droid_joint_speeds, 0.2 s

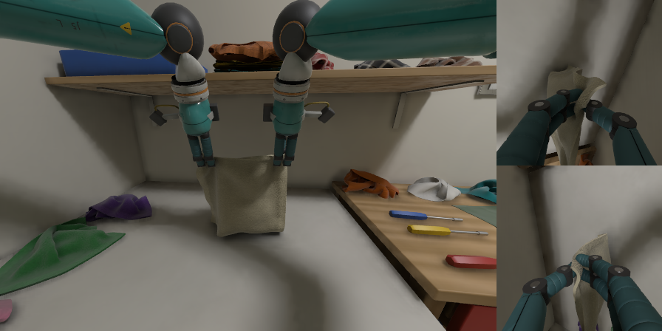R joints 88 36 -66 86 62 -84 -110, 588 -54 981, 43 -1 -90, -90 4 -43, 0, tips 0 -6 145, 12 3 147, -12 4 147. L joints 90 49 -73 94 -111 77 77, 581 122 979, 42 0 -91, 89 18 41, 0, tips 0 7 145, 12 -3 146, -12 -6 147. Torso joints 483. Base. Head 3 17. Camera 202 5 1084, 95 5 -30, 5 -100 0

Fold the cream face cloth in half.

[-0.14, 0.03, -0.06, 0.23, -0.09, 0.01, 0.17, 1.00, 0.000, 0.000, 0.000, 0.000, 0.000, 0.000, 0.000, 0.000, 0.000, -0.13, 0.03, -0.04, 0.21, -0.07, -0.02, 0.16, 1.00, 0.000, 0.000, 0.000, 0.000, 0.000, 0.000, 0.000, 0.000, 0.000, 0.000, 0.000, 0.000, 0.00, 0.00, 0.00]
